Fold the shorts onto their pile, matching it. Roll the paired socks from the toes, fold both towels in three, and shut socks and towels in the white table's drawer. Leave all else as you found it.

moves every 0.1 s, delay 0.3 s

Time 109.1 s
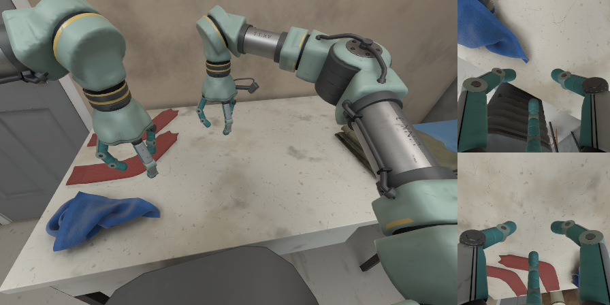C542 R496585375501600500441501419060t500462647i533519647m467519647e553534337 L455578327498600508527492596061t500538647i533481646m467481647e392526288 E485542

B501529503
B501521502
B501514501
B501507501
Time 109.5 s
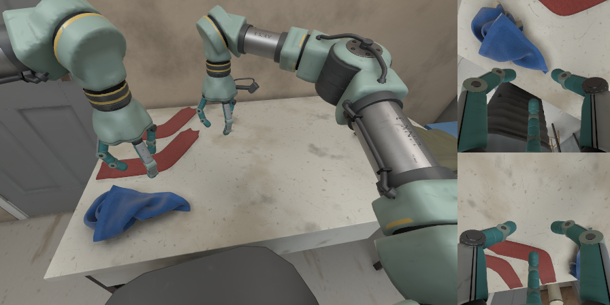C542 R496585375501600500441501419060t500462647i533519647m467519647e554534337 L455578327499600508527492596061t500538647i533481646m467481647e394526289 E485542

B503508506
B509518517
B516532529
B521543538
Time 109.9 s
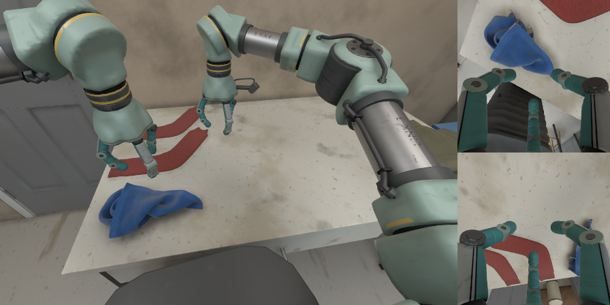C542 R496585375501600500441501419060t500462647i533519647m467519647e554534338 L455578327498600508527492596061t500538647i533481646m467481647e394526289 E485542

B523548541
B522545539
B517534530
B509518517
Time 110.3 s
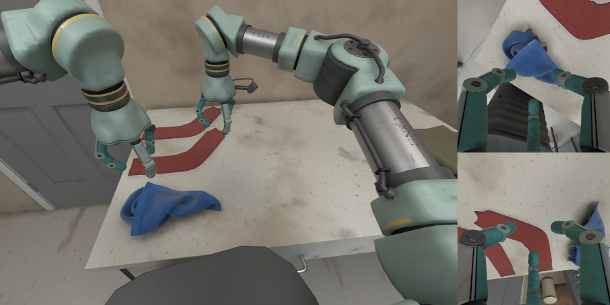C542 R494585375500600500441500419060t500462647i533519647m467519647e548534339 L453578328498600508527493596061t500538647i533481646m467481647e389526287 E485542

hold
hold
hold
hold
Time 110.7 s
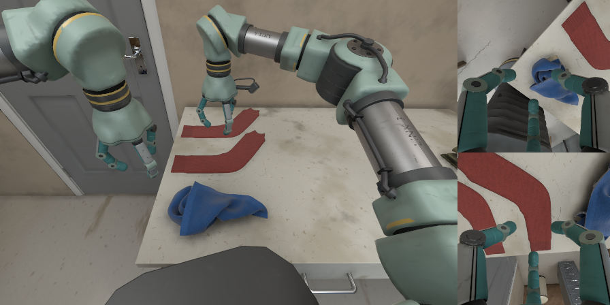C542 R497585375501600500441501419060t500462647i533519647m467519647e559534337 L456578327499600508527492596061t500538647i533481646m467481647e398525289 E485542

hold
hold
hold
hold
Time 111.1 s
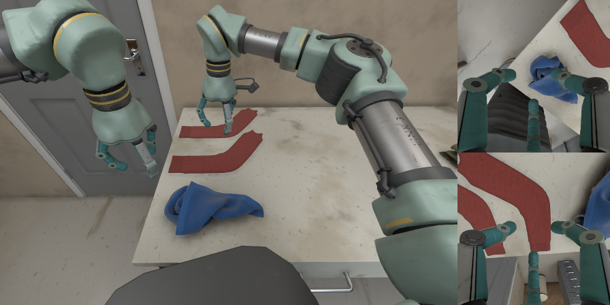C542 R496585375500600500441500419060t500462647i533519647m467519647e554534337 L454578327498600508527492596061t500538647i533481646m467481647e394526289 E485542

hold
hold
hold
R500499500t500501500i499499500m501500500 L500499500t500499500m501501500
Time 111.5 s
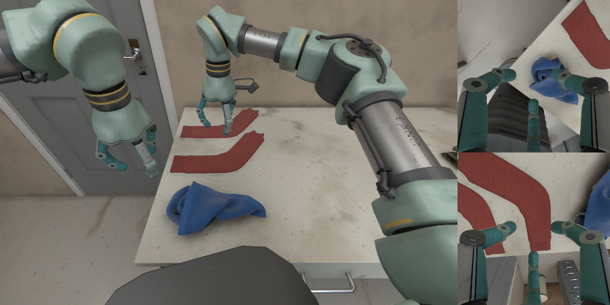C542 R496585375500600500441500419060t500462647i533519647m467519647e555534337 L454578327498600508527492596061t500538647i533481646m467481647e394526289 E485542

R503500503502498500500t500506500i495497500m505498500 L501501506502500500500t500495500i496503500m505503500
R505501508504496499500 L502503513504499499500
R508503514507493499500t500505500i495498500m504497500 L503506520505498499500t500495500m505503500
R509505518508492498500t500504499i495498499m504497499 L503507525506498498500t500499500i499500500m501501500
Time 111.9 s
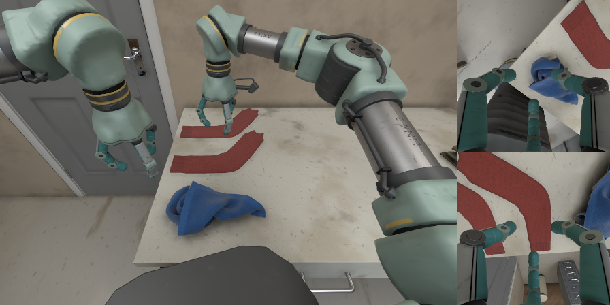C542 R496585375500600500441500419059t500462647i532518647m467519647e555534337 L455578327498600508527492596060t500538647i533481646m468481647e394526289 E485542

R510506521509491498500t500510497i488493496m512493496 L504508529507498498500t500493498i492505498m509505497
R510506522510490498500t500501500i500499500m501500500 L504509532508498498500t500498500i498501500m501500500
R511507523510489498500t500498501i503501501 L505511535509498498500t500495499i494504499m507504498
R511507525511489498500 L505511537510498498500t500502501i502499501m497498501
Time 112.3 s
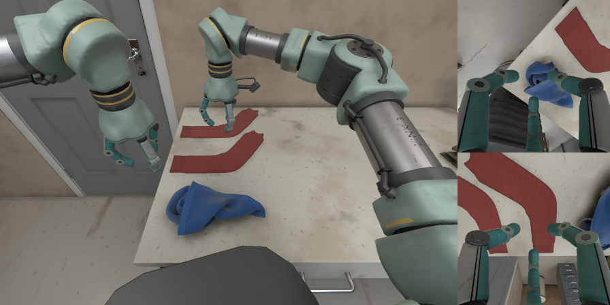C542 R498587380502600507447507415045t500469646i526515646m473515646e556535337 L455580334499599513525487596050t500533647i529483646m473484647e395528291 E485542

R512509527511488498500 L505512539510497498500
R513509528512488498500t500499500 L505513540511497498500
R513510529513487497500 L505514541511497498500
R513510530513487497500 L505515542511497498500
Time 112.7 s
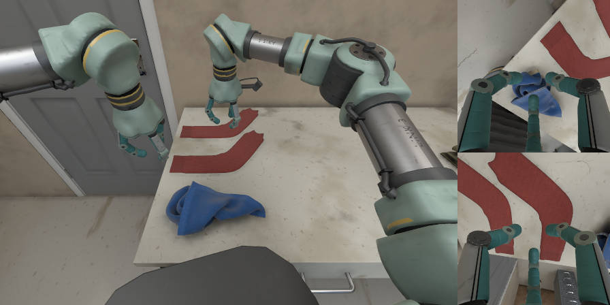C542 R501589388502598517457517411044t500470647i526515646m474515646e558536338 L457583345501598522523478595041t500529646i525486646m476486646e398532294 E485542

R513510531513487497500 L505515544511497497500
R514511531513487498500 L505515544511497497500
R514512531513487498500 L505515545511497497500
R514512531513487498500 L505515544511497498500
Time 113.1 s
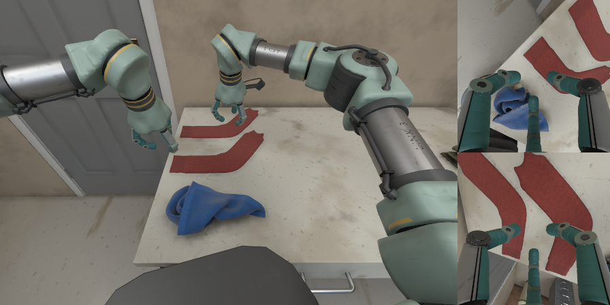C542 R505592398502595530470530409045t500469647i526515647m473515646e561539338 L458588359503595533519468593046t500531647i527485646m474485646e401538298 E485542

R514511532513487498500 L505516544511497498500
R514512532513487497500 L505516544511497498500
R512512531513488497500 L505517543511498498500
R512513530512488498500 L505517542510498498500
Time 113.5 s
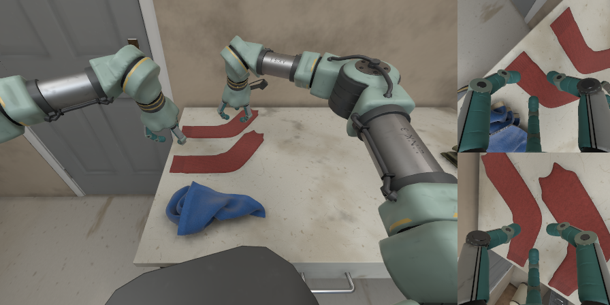C542 R509596408499590543484542411045t500469647i527515647m473515646e565544338 L460593373504590543515457589046t500531647i527485646m474485646e405544302 E485542

R511512530511489498500 L504516541510498498500
R511512529511489498500 L504516539509498498500
R510512528510490498500 L503516537509498498500
R510512526510491498500 L503516535508498498500
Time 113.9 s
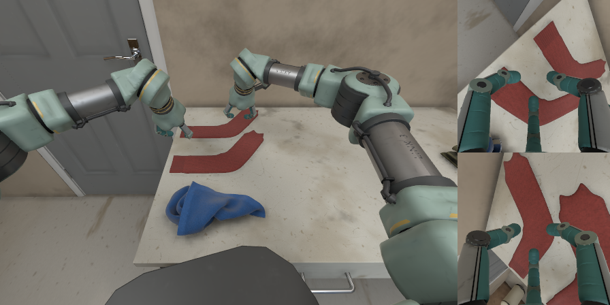C542 R513600418495584554497554416045t500469647i527515647m473515646e568550338 L462598387505585552512448584046t500531647i527485646m474485646e411551305 E485542

R509512524509492499500 L503516533508498498500
R508512523508493499500 L503515530507498498500
R506511521506494499500 L502514527506498499500
R505511519505495499500 L501513524505499499500
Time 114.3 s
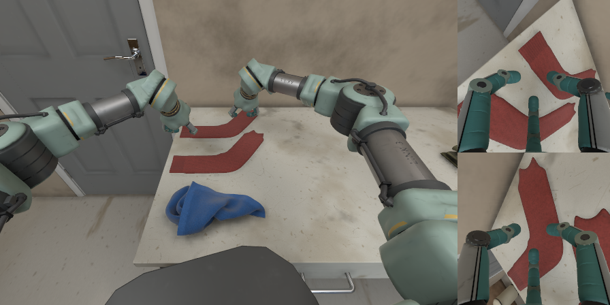C542 R516605428491579561507562422045t500469647i527515647m473515646e569555338 L463603399505580559509440580046t500531647i527485646m474485646e418558308 E485542

R503511516504496499500 L501513521
R502510514 L501512517
R500510512502498500500 L500512514502499500500
R500510511 L500511512
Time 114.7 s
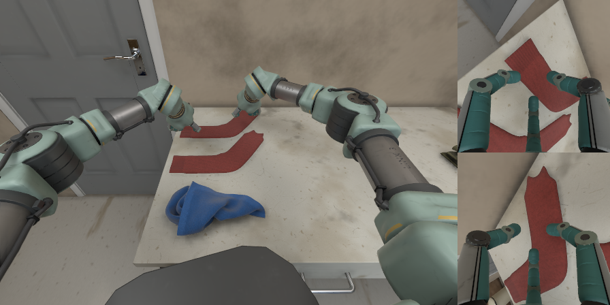C542 R518609435488575565512566426045t500469647i527515647m473515646e567560339 L464608408506577564507436576046t500531647i527485646m474485646e425563310 E485542

R499511510 L500512510
R498512509 L500512509
R499512508 L499512508
R498511507 L499512508
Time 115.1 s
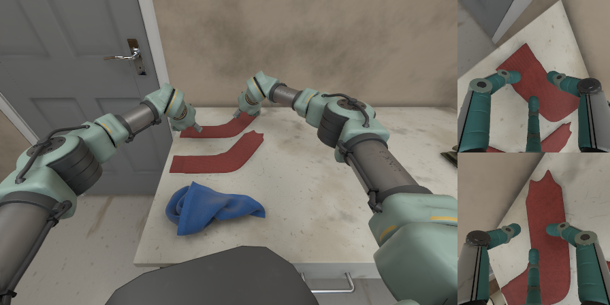C542 R519612440486573566514568428045t500469647i527515647m473515646e562563339 L464612414505576565506435575046t500531647i527485646m474485646e432566311 E485542

R498510506 L499511506
R498510504 L499510504
R499508502 L499508502
R499506500 L500505500
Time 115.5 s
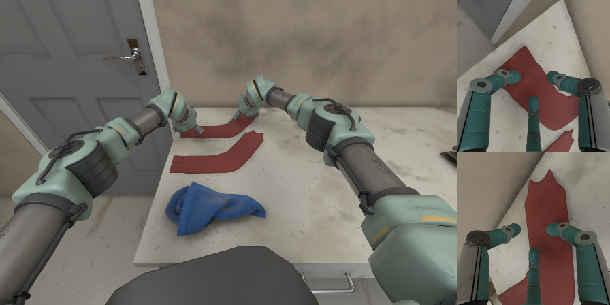C542 R518616443486573566514568428045t500469647i527515647m473515646e556566339 L464617417505576565506435575046t500531647i527485646m474485646e438568312 E485542

hold
L500500497
hold
hold
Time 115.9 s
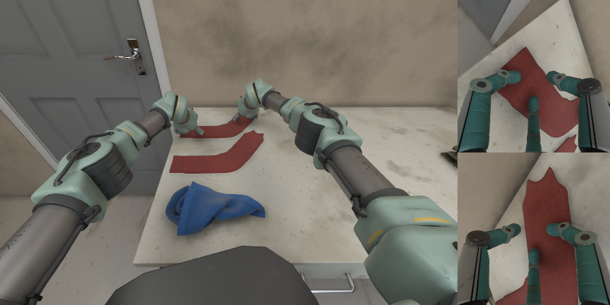C542 R518619445486573566514568428045t500469647i527515647m473515646e552568339 L464619419505576565506435575046t500531647i527485646m474485646e442569312 E485542

hold
hold
hold
R500498495i500501500
hold
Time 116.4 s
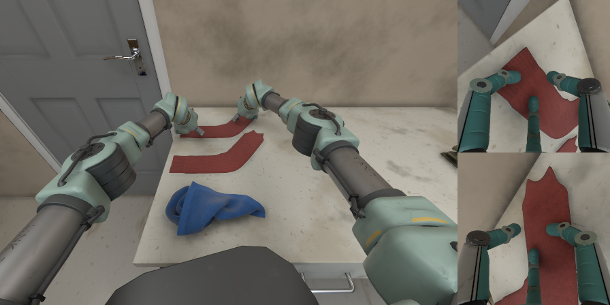C542 R518620445486573567514568428045t500469647i527515647m473515646e551568339 L465620419505575565506434575046t500531647i527485646m474485646e443569312 E485542

R500497495i501501500 Lm499500500
R500497495
Rm499501501
R500498496
hold
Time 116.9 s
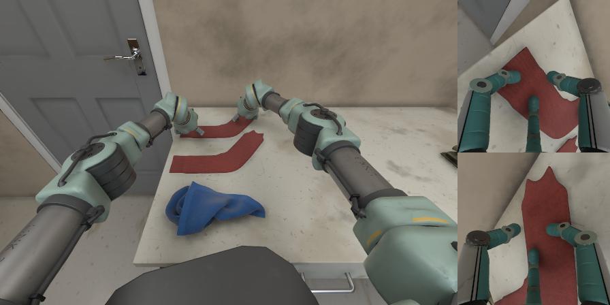C542 R518620445486573567514568428045t500469647i527515646m473515646e552568339 L465620419505576565506434575046t500531647i527485646m473485646e443569312 E485542

Rt500501500i499500500m501499500 Lt500499500
R500500496t500505500i496498500m505497499 L499499496t500495500i496502500m504502500
R500502496m505497500 L500501496
R500503495t500505500i496498500m505498500 L501502495t500495500i496502500
Rt500505500i496498500m505498500 L503502494t500495500i496502500m504502500
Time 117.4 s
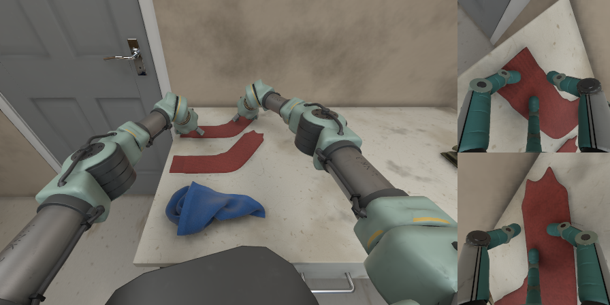C542 R518620444486573567514568428045t500470647i527515646m473515647e553568339 L465620419505575565506434575046t500530647i527485646m473485646e443569312 E485542

R500501495t500505500i496499500m505498500 Lt500495500i496502500m504502500
R500501495t500505500i496499500m505498500 L502501494t500495500i496502500
R500501495t500505500i496499500m505498500 L502501495t500495500i496501500m504501500
R500501495t500505500i496499501m505498500 L502501494t500495500i496501500m504501500
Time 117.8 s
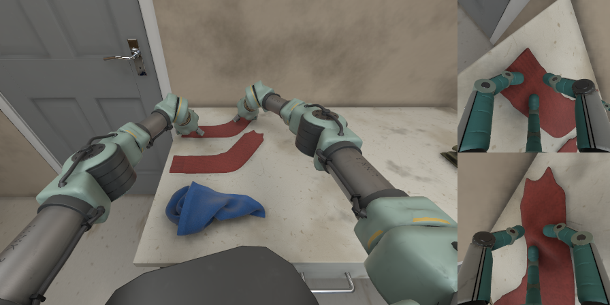C542 R518621444486573567514568428030t500477647i521511646m480511647e553569339 L465621419505575565506434575032t500523647i521488646m479488646e443570312 E485542

R500501495t500505500m505498500 L503501494t500495500i496501501m504501501
R501501495t500505500i496499501m505498500 Lt500495500i497501501m504501501
R501501495t500505500i495499500m505498500 L502501495t500495500i496501500m504501500
R501501495t500505500i495499500m505498500 L502501495t500495500i495501500m505501500
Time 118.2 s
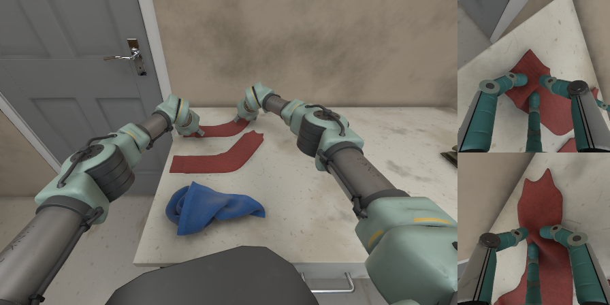C542 R518621444486573567514568428020t500483647i517508646m484508647e554569339 L466621418505575565506434575022t500517647i518491646m482491646e442570312 E485542

Rt500505500i495499500m505498500 L502501495t500495500i495501500m505501500
R500501496t500505500i496499500m505499500 L502501495t500495500i496501500
R500501496t500505500i496499501m506499500 L502501495t500495500i496501500m505501500
R500501496t500505500i495499501m506499500 L502501495t500495500i496501500m505501500
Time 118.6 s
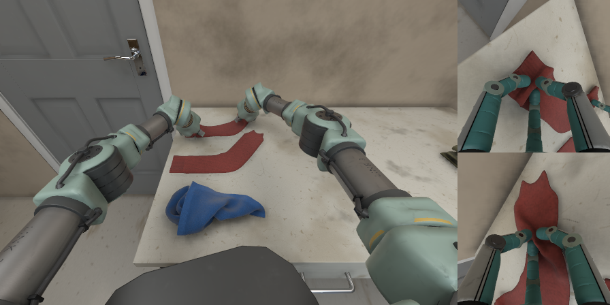C542 R518622443486573567514568428007t500490647i512505646m489504647e556569339 L467622418505575565506434575009t500510647i512494646m487494646e441571312 E485542

Rt500507499i494499500m507498499 L502501496t500495500i496501500m505501500
R500502496t500503498i493498499m504500498 Lt500494499i495501500m506501500
Rt500506497i494499497m506499497 L501501497t500494499i494501500m506501500
Rt500517491i481491488m520491488 Lt500496498i496500499m507502499
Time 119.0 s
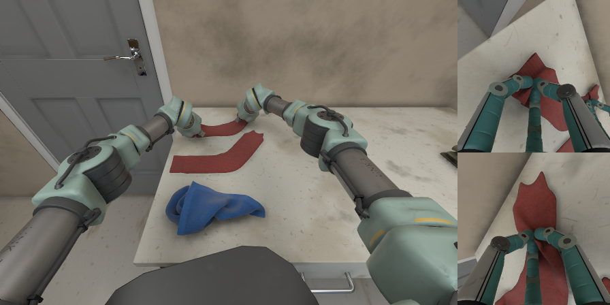C542 R518622443486573567514568428003t500491649i510504648m491503649e556569340 L468622417505575566506434575003t500506648i510496647m490497647e441571312 E485542

Rt500526484i470485477m531485476 Li498499499m508502499
Rt500532478i464482468m537481467 Lt500489494i489504494m511504493
Lt500479488i476511485m523511483
Ri465482469m534483469 Lt500470480i466517473m533517470
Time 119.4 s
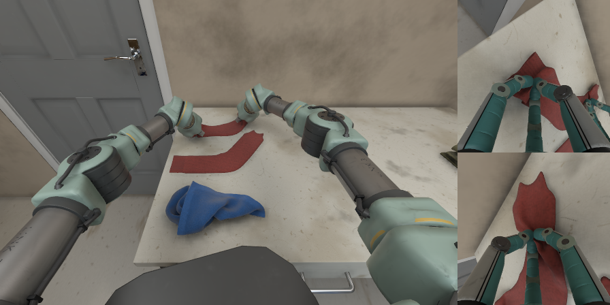C542 R518622443486573567514568429000t500492648i509503647m493502647e556569340 L468622417505575566506434575000t500506648i510497648m492498649e441571312 E485542

Rt500529479 Lt500469478i465518469m535519467
Li468517471
hold
hold
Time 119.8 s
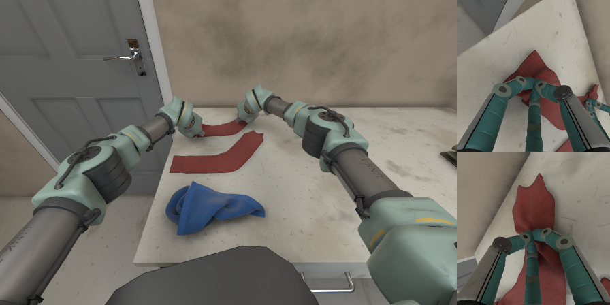C542 R518622443486573567514569429000t500494648i508501647m493500647e557569339 L468622417505575566506434575000t500504648i506499646m493497648e441571312 E485542

R501497497 L499499497m535519468
R501495496 L499496496
R501492496 L498493495
R500489495 L499489494
R500485494 L499486494i467517471
R499483493 L499484494
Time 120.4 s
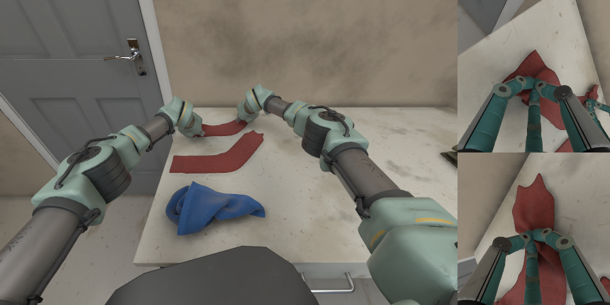C542 R518622442486573567514568428000t500494648i508501647m493500647e558569339 L468622417505575565506434575000t500504648i507498646m493497648e440571312 E485542

R499483493 L499483494
R499483494 L499483494
R500485495 L500484494
R500486495 L499486494
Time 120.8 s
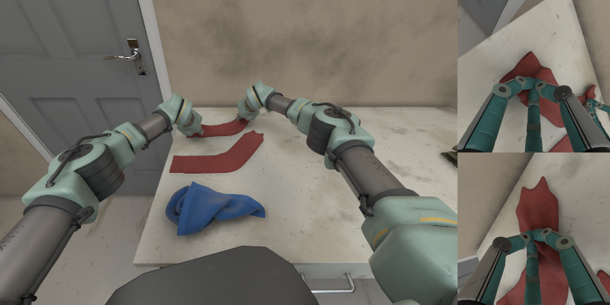C542 R519619441486573567514568428000t500494647i508501647m493501647e560567339 L468619415505575565506434575000t500504648i507498646m494496648e437569311 E485542

R500488495 L499488495
R499490495 L499490496
R499493496
R500495497
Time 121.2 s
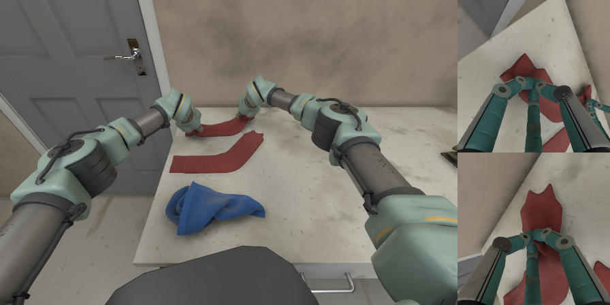C542 R519614440486573567514568428000t500494647i508501647m493501647e562564339 L468614414505575565506434575000t500504648i507497646m494496648e434566311 E485542

hold
hold
hold
hold
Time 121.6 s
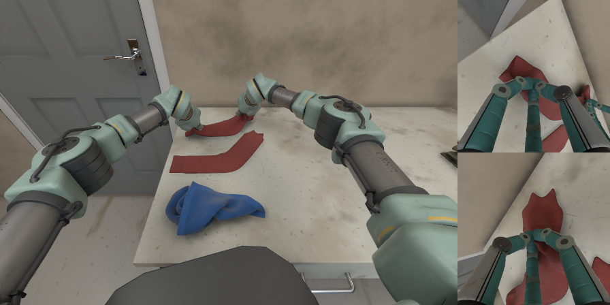C542 R518613440486573567514568428000t500494647i508501647m493501647e563563339 L468613414505575565506434575000t500504648i506497646m494496648e434565311 E485542

hold
R499498498 L499498497
R499498499 L499498496
hold
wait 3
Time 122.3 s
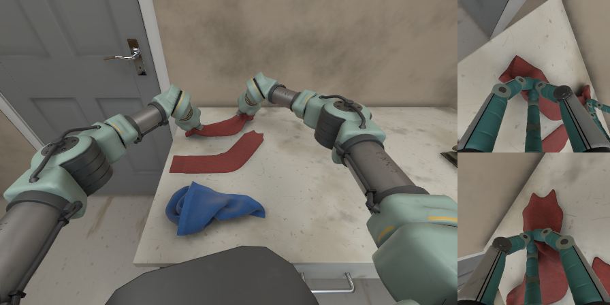C542 R518612440486573567514568428000t500494647i508501647m493501647e562563339 L468613414505575565506434575000t500504648i506497646m494496648e433565311 E485542

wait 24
R500495497 L500494497
R500491495 L500491496
R500486493 L500486494
R500483491 L499483492
R500480490 L499480490
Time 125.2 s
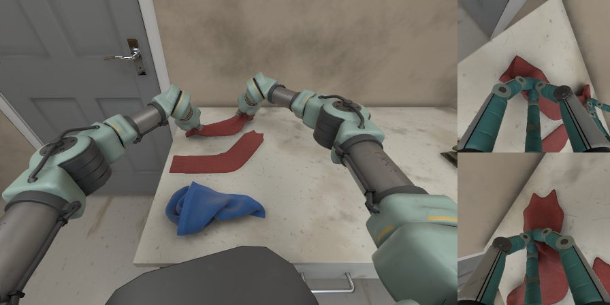C542 R518612440486573567514568428000t500494647i508501647m493501647e563563339 L468612413505575565506434575000t500504648i506497646m494496648e433565311 E485542

R499479488 L499479489
R499478487 L500478487
R500479485 L499479486
R500480485 L499480485
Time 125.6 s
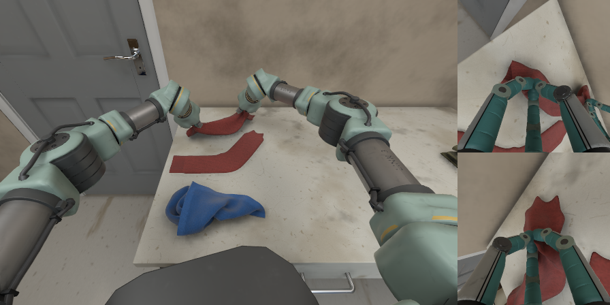C542 R518608438486573567514568428000t500494647i508501647m493501647e566559339 L468607412505575566506434575000t500504648i506497646m494496648e430562311 E485542

R500483483 L499482484
R500486483 L499486484
R499489482 L500489483
R499493481 L500493482
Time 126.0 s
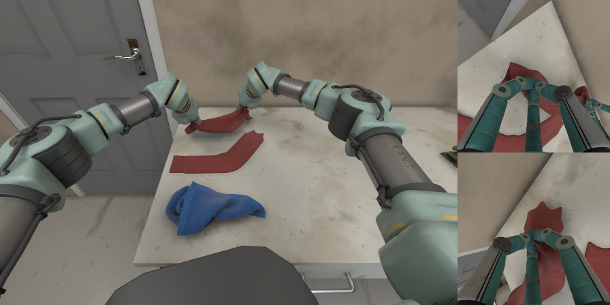C542 R519602434486573567514568428000t500494647i508501647m493501647e570556338 L468602408505575566506434575000t500504648i506497646m494496648e425558310 E485542

R499495479 L500496480499500500500
R499496475 L499497476498500500500
R500497471 L499498472497500500500
R499498466 L499498467496500500500
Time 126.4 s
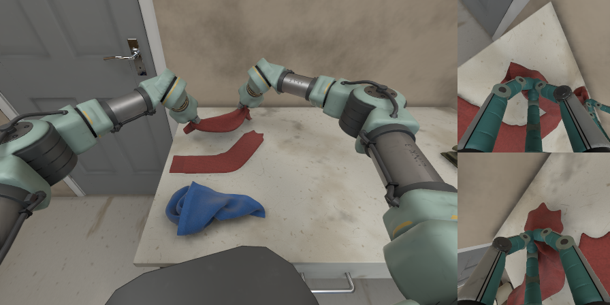C542 R518599429486573567514568428000t500494647i508501647m493501647e575554337 L468599403505575566506434575000t500504648i506497646m494496648e421556309 E485542

R500498463 L499498464495500500500
R499498461 L499498461495501500500
R499498459 L499498459494500500500
R500499458 L499498458493500500500e483495492
